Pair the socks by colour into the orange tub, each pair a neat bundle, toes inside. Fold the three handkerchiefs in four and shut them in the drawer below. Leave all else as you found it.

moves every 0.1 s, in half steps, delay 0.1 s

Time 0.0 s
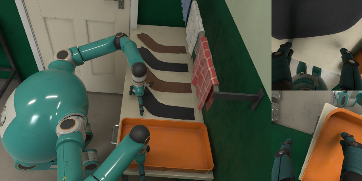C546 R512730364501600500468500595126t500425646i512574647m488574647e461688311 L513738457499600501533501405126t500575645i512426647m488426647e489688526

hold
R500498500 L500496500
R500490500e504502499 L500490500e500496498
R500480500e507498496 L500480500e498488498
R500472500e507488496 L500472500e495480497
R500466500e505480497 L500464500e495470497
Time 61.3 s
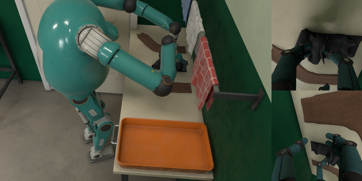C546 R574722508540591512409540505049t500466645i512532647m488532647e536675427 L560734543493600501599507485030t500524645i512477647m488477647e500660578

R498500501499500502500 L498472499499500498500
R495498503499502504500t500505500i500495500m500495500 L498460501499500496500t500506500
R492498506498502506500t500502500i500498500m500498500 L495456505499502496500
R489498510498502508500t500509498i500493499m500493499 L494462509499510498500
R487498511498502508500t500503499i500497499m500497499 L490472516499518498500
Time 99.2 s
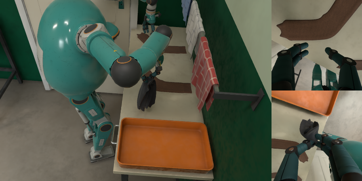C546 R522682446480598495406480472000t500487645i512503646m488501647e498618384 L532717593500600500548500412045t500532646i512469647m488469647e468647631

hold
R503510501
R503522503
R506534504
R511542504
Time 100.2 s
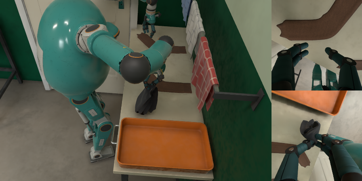C546 R527697448480598494406479472000t500487645i512503646m488501647e508616389 L532717593500600500548500412045t500532646i512469647m488469647e468647631

R531534511e530492524
R533532510e533490527
R535532511501500497500e533494527
R533534512
R536532513501500497500
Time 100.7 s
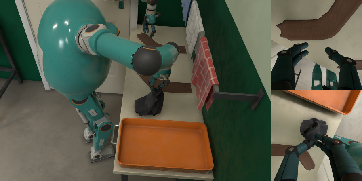C546 R537707452482598495406481472000t500487645i512503646m488501647e518615397 L532717593500600500548500412045t500532646i512469647m488469647e469647631

R536532513
R533532512501500497500
R531534511
R531534511502500495500
R531534511501500493500
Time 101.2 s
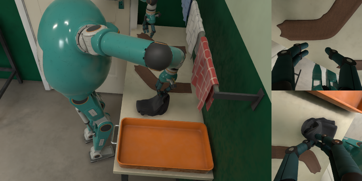C546 R546716455483598495406483472000t500487645i512503646m488501647e526617404 L532717593500600500548500412045t500532646i512469647m488469647e469647631

R531534511502500495500
R530536509502500495500
R530536509501500493500
R530534509501500493500
R528534510502500495500e519510524
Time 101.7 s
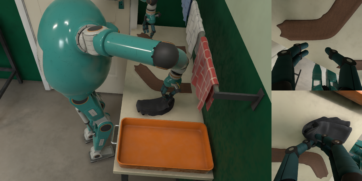C546 R556727458489599497405489472000t500487645i512503646m488501647e532621410 L532717593500600500548500412045t500532646i512469647m488469647e469647631

R526530509502500495500
R523526508502500495500
R518522505
R512514503501500497500
R505506502
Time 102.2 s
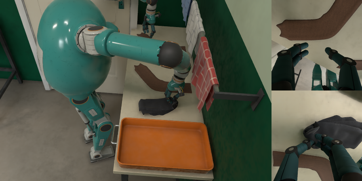C546 R561733459492600498404492472000t500486645i512503646m488501647e536624415 L532717593500600500548500412045t500532646i512469647m488469647e468647630

hold
R500500500
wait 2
R502508499t500520490i500486493m500484491
R502514499t500510495i500497497m500497496
R500512500t500497499i500513500m500514499
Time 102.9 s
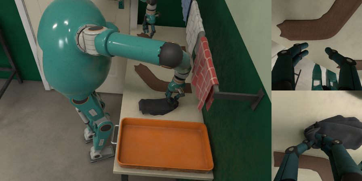C546 R562734459493600498404493472000t500486645i512503646m488501647e536625415 L532717593500600500548500412045t500532646i512469647m488469647e468647631

Rt500490500i500518500m500519499
Rt500488501i500520501m500521500
R501500502m500514501
Rt500497501i500505501m500506501
hold
